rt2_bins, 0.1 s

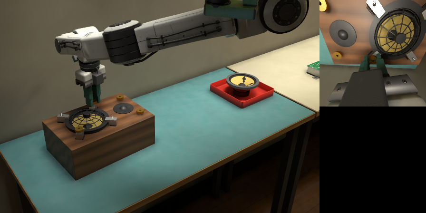R 895 -116 957, 0 0 -100, 38 92 0, 23. Base. Camera 329 967 1650, 25 -82 -51, -96 -29 0

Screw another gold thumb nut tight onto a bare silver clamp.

0 128 128 128 128 128 128 152 128 128 128
